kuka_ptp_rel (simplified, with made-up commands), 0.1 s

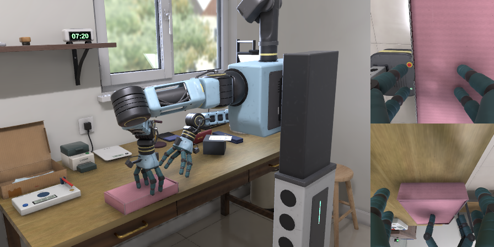R joints 51 9 -81 90 -120 57 74, 379 169 70, 0 58 -82, -100 0 -1, 112, tips 19 -66 131, 19 67 131, -19 67 131, -19 -67 130. L joints 87 81 -119 124 -108 66 48, 338 324 55, -2 0 -100, 100 1 -2, 67, tips 19 42 131, 19 -41 131, -19 -41 131, -19 41 131. Torso joints 692. Base. Camera -616 979 584, 73 -64 -25, -67 -74 -3

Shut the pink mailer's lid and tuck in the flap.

R: PTP_REL {A1 -0.63, A2 2.62, A3 1.04, A4 1.59, A5 2.87, A6 -1.17, A7 -3.24}
R: GRIP(98.9)
R: SET_thumb({thumb_x 0.0, thumb_y 6.0, thumb_z 0.0})
R: SET_index({index_x 0.0, index_y -6.2, index_z -0.1})
R: SET_middle({middle_x 0.0, middle_y -6.2, middle_z -0.1})
R: SET_ring({ring_x 0.0, ring_y 6.0, ring_z -0.3})
L: PTP_REL {A1 0.61, A2 0.59, A3 0.50, A4 0.71, A5 0.51, A6 1.03, A7 -0.17}
L: GRIP(66.3)
